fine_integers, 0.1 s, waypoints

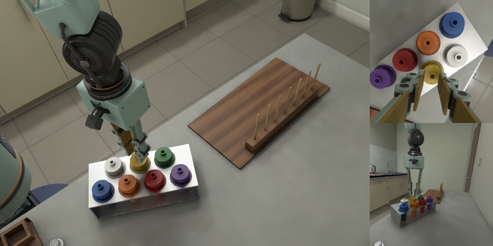R 367 -435 953, 0 0 -100, -18 98 0, 29. Base. Camera 174 -884 1633, 39 48 -79, 70 -71 -9
36656,-43464,95311,-2771,31263,-59,2889,0,0,0

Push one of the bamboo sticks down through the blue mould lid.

37429,-43916,97147,-2828,31282,12,2887,-20,10,-2
